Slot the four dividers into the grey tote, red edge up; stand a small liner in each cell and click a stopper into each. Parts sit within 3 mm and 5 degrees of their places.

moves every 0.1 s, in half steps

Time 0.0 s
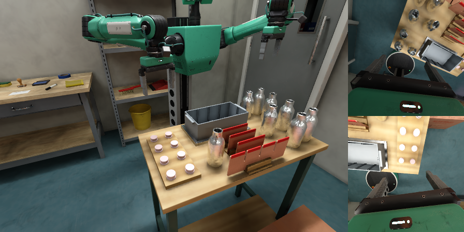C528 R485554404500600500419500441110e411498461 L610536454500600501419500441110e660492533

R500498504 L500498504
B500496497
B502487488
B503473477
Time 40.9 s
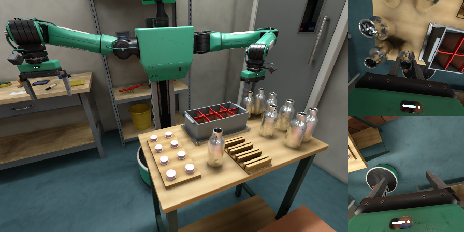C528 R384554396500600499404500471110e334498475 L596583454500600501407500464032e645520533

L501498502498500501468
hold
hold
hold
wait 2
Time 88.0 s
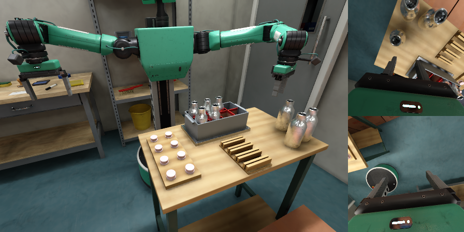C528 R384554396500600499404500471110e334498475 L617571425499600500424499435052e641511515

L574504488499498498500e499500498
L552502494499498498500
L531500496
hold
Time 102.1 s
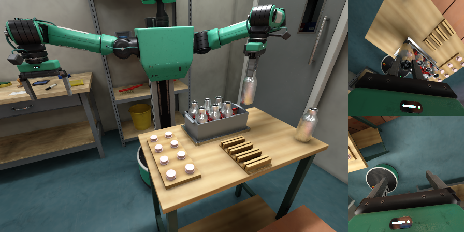C528 R384554396500600500404500471110e334498475 L581548430501600500437500422031e635498506

L426478569e500484509
L435498561501500502500e499492503
L450514549
L470522531
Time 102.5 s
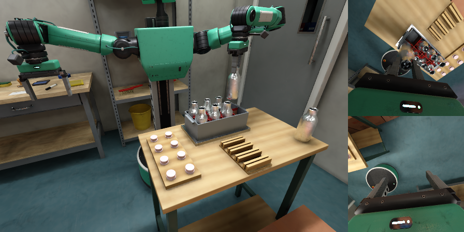C528 R384554396500600500404500471110e334498475 L569549442500600500437500422031e635496508

L487520515
L496512506
hold
hold
L501498502
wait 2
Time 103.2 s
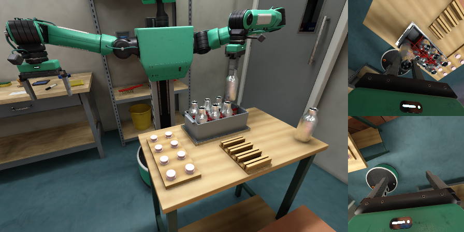C528 R384554396500600500404500471110e334498475 L568551443500600500437500422031e635497507

hold
L501510502
L501522502
L503532501
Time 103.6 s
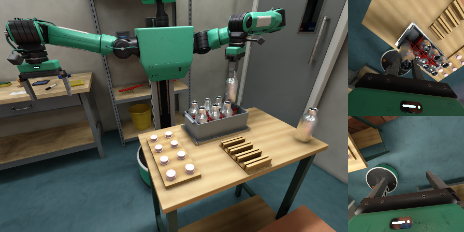C528 R384554396500600500404500471110e334498475 L568555442500600500437500422031e635498507

L503538501
L503546501e502514495
L501552502
L501560502
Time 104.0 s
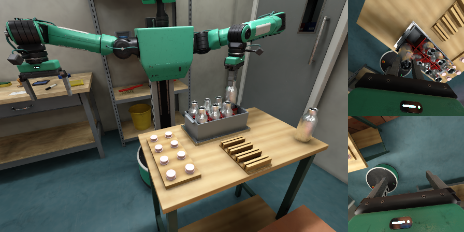C528 R384554396500600499404500471110e334498475 L568565442500600500437500422031e636501506

L501570502
L502570504
L502560504e499520489
L501540502
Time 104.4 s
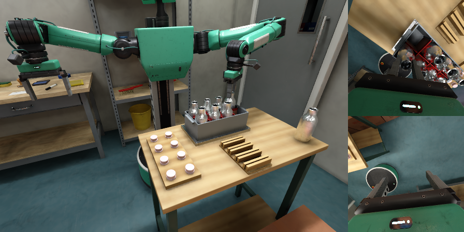C528 R384554396500600500404500471110e334498475 L568580442500600500437500422031e636507504

L499524503
L502510504
L502502504
hold
hold
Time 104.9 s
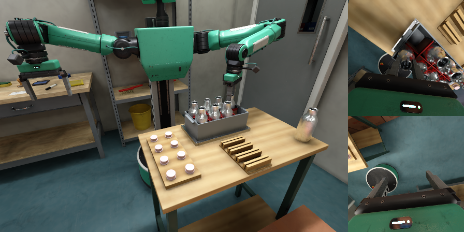C528 R384554396500600500404500471110e334498475 L568582442500600500437500422031e636509503

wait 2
L499498503
L500502504
L502506504500500500520
hold
L501504502
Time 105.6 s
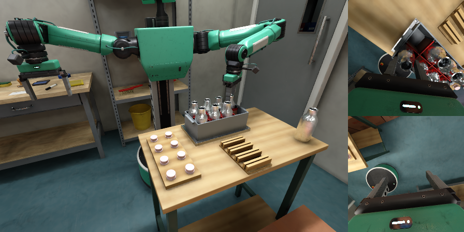C528 R384554396500600499404500471110e334498475 L568583443500600500437500422052e636509503

hold
L501496502
L502484504
L503470501
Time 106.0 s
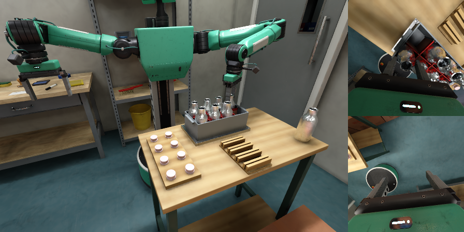C528 R384554396500600500404500471110e334498475 L568582443500600500437500422051e636509503

L510450498
L522438490
L548446476
L576464458e504490518
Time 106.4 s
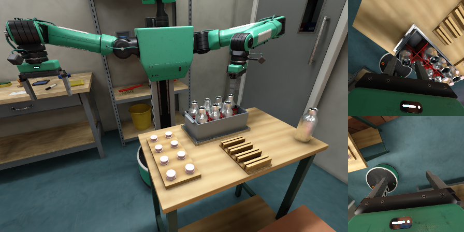C528 R384554396500600499404500471110e334498475 L573571439500600500437500422051e637506507

L592482451
L595492447
L596502449
L595504447
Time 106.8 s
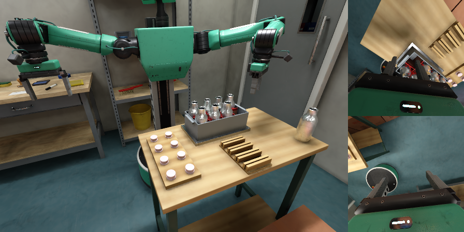C528 R384554396500600499404500471110e334498475 L593569428499600501437500422051e638506509

L593506448
L595506447e494502483
L595506447
L594504446
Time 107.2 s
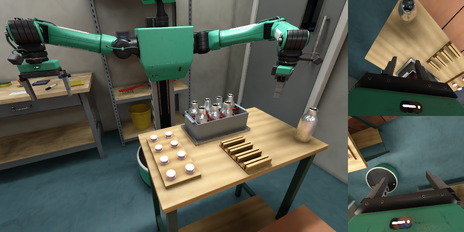C528 R384554396500600499404500471110e334498475 L613570416499600501437500422051e637508506

L592506446
L591506449
L583506455
L568504462
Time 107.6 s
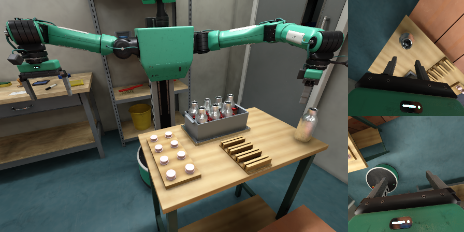C528 R384554396500600499404500471110e334498475 L632572405499600501437500422051e634510498

L547502474
L528500485
L513500494
hold
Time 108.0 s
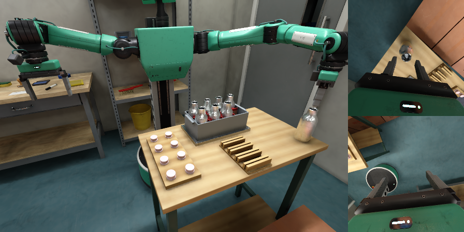C528 R384554396500600499404500471110e334498475 L639572401499600500437500422051e632511494

hold
hold
hold
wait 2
L498498501
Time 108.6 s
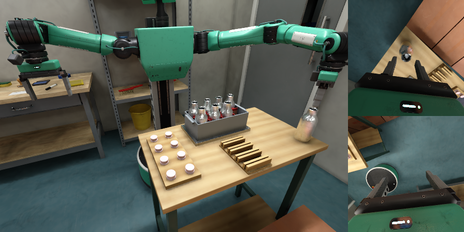C528 R384554396500600499404500471110e334498475 L639572401500600500437500422051e632511494

hold
hold
hold
L501510502
L501522502
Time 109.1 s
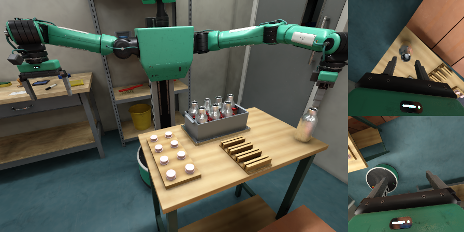C528 R384554396500600499404500471110e334498475 L639573400500600500437500422051e632512494

L500538500
L500548500
L501540502
L501524502e497508493
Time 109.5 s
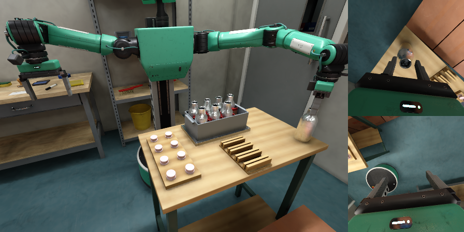C528 R384554396500600500404500471110e334498475 L639582400500600500437500422051e632515493

L501508502e496496495
Le497500497
hold
L499500503500500500460
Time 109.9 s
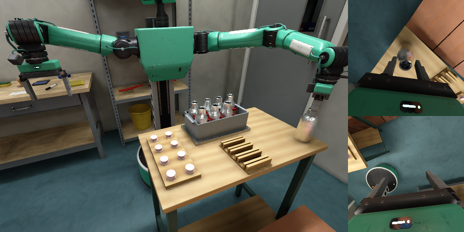C528 R384554396500600499404500471110e334499475 L639583400500600500437500422051e632515493

L501498502499500498460
L501498502500500500460
L501498502500500500490
L499498503500500500490
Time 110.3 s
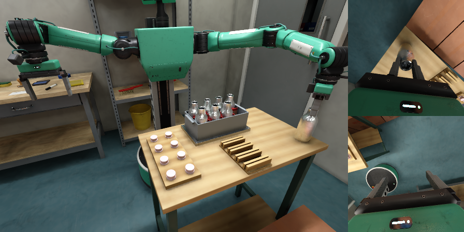C528 R384554396500600499404500471110e334499475 L639583400500600500437500422032e632515493

L499498503500500500490
hold
hold
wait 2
L499482503
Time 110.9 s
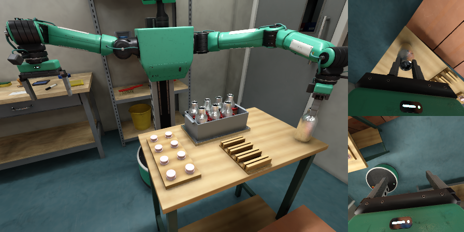C528 R384554396500600499404500471110e334499475 L639583400500600500437500422032e632515493

L495464504
L479440512
L461424520
L437420527
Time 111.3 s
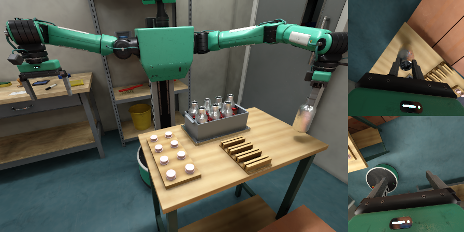C528 R384554396500600500404500471110e334499475 L633570403500600500437500422032e633511496

L421430534
L409442537e505468524
L407452541e503470521
L405458542e501478513
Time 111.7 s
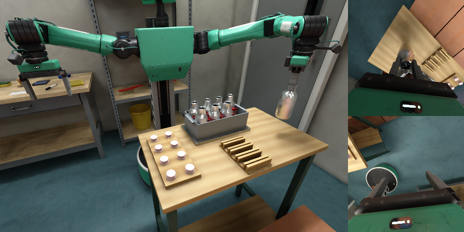C528 R384554396500600500404500471110e334498475 L614559411501600500437500422032e635504502

L400460542e500482509
L400462542e495476504
L400464542
L400466542
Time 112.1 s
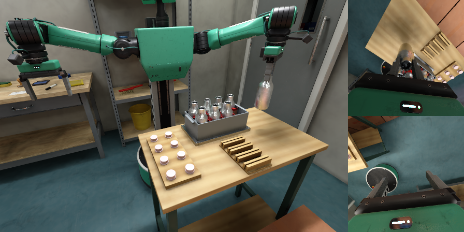C528 R384554396500600500404500471110e334498475 L593551419501600500437501422032e634499503

L402472541
L409486537
L425500533
L451512523
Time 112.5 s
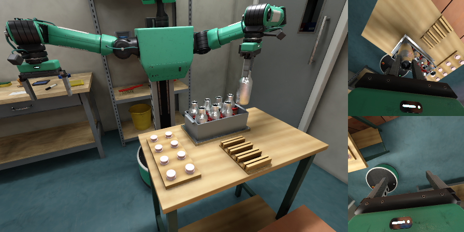C528 R384554396500600500404500471110e334498475 L575549426501600500437501422032e632496501

L476518511e497498493
L494512505
L500502504498500501500
hold
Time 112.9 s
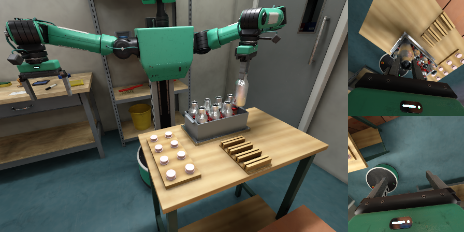C528 R384554396500600500404500471110e334498475 L574551427500600500437500422032e632496500

hold
hold
L503510501
L503522501
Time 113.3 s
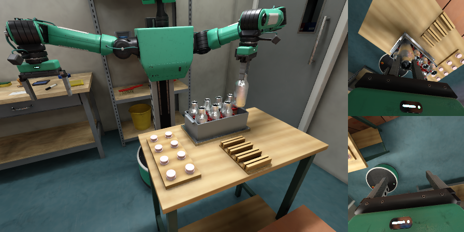C528 R384554396500600499404500471110e334498475 L574553427500600500437500422032e632496500

L504532500
L504540500
L503546501
L501550502
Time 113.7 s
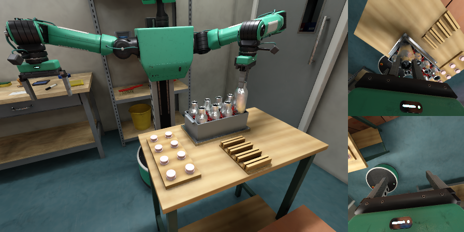C528 R384554396500600500404500471110e334498475 L574562427500600500437500422032e633500500

L502560504
L502570504e499524487
L501570502
L499560503
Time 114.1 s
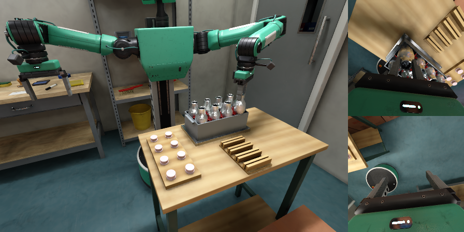C528 R384554396500600499404500471110e334498475 L574577427500600500437500422032e633505498

L501542502
L501524502
L501510502
hold
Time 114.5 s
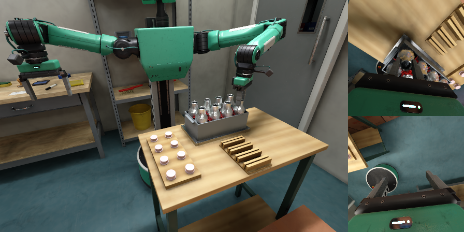C528 R384554396500600499404500471110e334498475 L574582427500600500437500422032e633509497

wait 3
L500498504
L499498507
L500502504
L502506504500500500520
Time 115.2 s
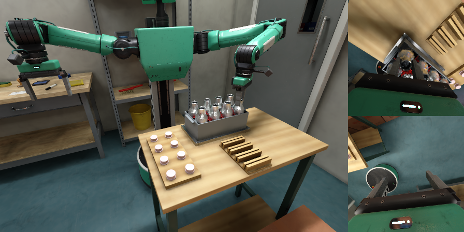C528 R384554396500600499404500471110e334498475 L574582427500600500437500422032e634509497

L501506502
L501504502
hold
L502496504
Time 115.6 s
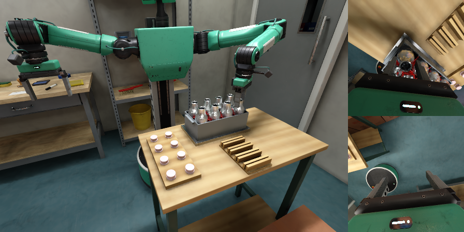C528 R384554396500600500404500471110e334498475 L574583427500600500437500422052e633509497

L501484502
L499468503
L492446502
L481430498e490468492
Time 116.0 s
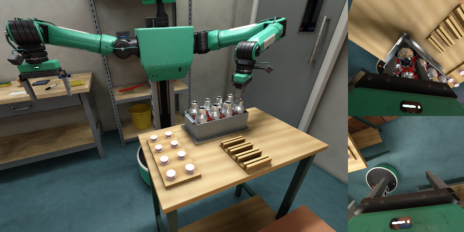C528 R384554396500600500404500471110e334498475 L573577427500600500437500422052e633507498

L454436491500502500500e474462468
L426454483500504500500e461468445
L407478479500510500500e452480430
L401494477500514500500e444488422
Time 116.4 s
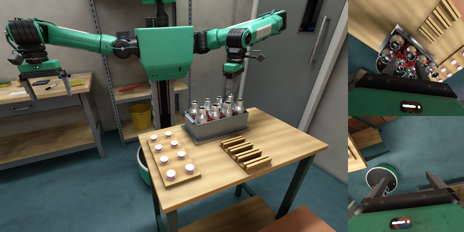C528 R384554396500600500404500471110e334498475 L559567424500600500434500425052e626500488

L399506476500514500500e439496420
L400512478501514502500e436500424
L398516479501516502500e430504424
L400516478498516501500e428506430
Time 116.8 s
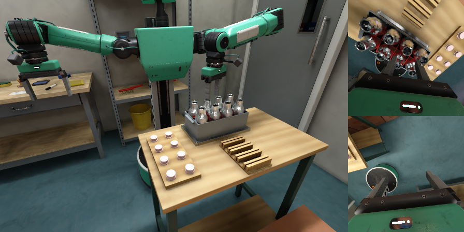C528 R384554396500600500404500471110e334498475 L537569418500600501426501433052e612499471

L400516478498516501500e425508433
L401516477500516500500e420510436
L401518477500516500500
L402524479498514501500
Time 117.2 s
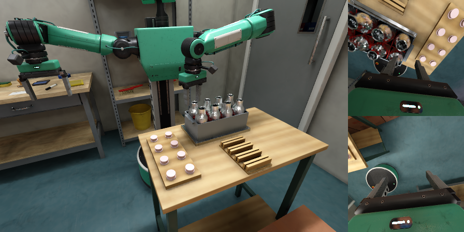C528 R384554396500600499404500471110e334498475 L515573413501600501419501442052e595501458

L407536479498512501500
L415550482498510501500
L429568484
L444578488499504503500e440546470
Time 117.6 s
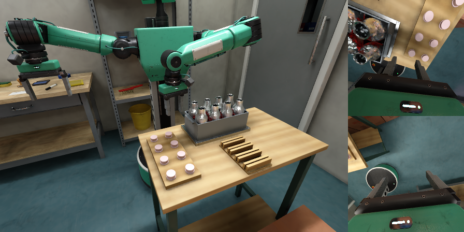C528 R384554396500600499404500471110e334498475 L496584409500600500415501448052e578508448

L464578494
L483570497
L494550501
L499530503
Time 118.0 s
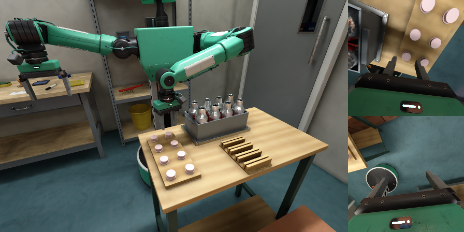C528 R384554396500600500404500471110e334498475 L491599408500600501414500448052e572517445

L501512502
L501502502
hold
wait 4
L503498503
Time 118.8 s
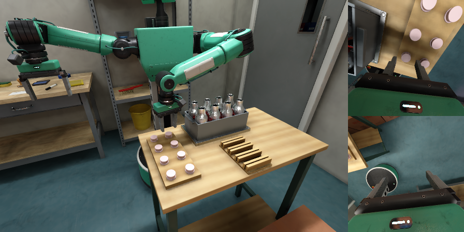C528 R384554396500600500404500471110e334498475 L490601408499600500414500449052e572518445

hold
hold
hold
L499508503
L499520503499500498500
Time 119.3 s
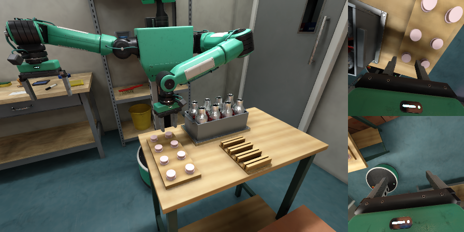C528 R384554396500600500404500471110e334498475 L491601408499600500414500448052e572518445

L498534505
L498542505
L499536503
L501522502
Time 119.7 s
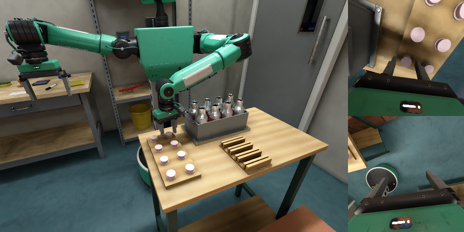C528 R384554396500600500404500471110e334498475 L490610408500600500414500448052e570523444

L502510504
hold
L501498502
L501496502500500500460
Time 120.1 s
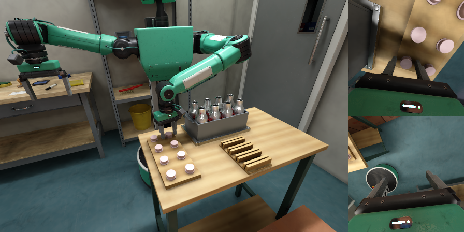C528 R384554396500600499404500471110e334498475 L490611408500600500414500448052e570524444

L501498502500500500460
L501498502500500500460
L501498502500500500469
hold
hold
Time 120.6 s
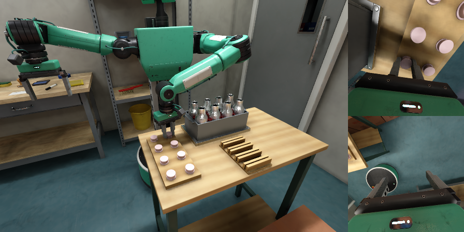C528 R384554396500600500404500471110e334498475 L490611408500600500414500448030e570524444

L502484504
L502466504
L501438502
L501414502
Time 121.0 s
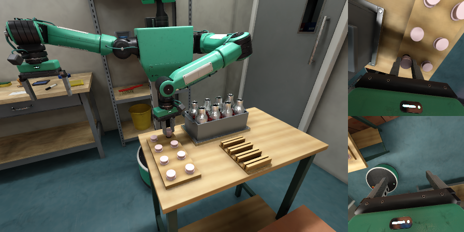C528 R384554396500600500404500471110e334498475 L490604408500600500414500449030e571520445

L506398504
L512396508e514440511
L526398512
L541404521
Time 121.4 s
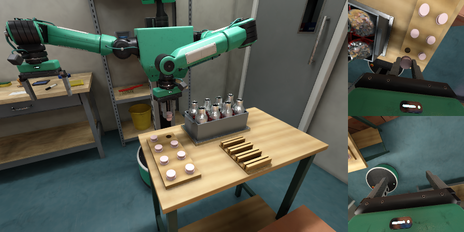C528 R384554396500600500404500471110e334498475 L493582409500600500414500449030e576507448

L563420531
L579440538
L590460542
L595476544e583484552
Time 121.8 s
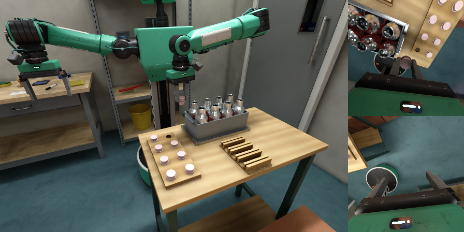C528 R384554396500600500404500471110e334498475 L508569416500600500414500449030e592499456

L599490547e583492556
L600494549e584498563
L600498549e581504566
L599496547e579506571
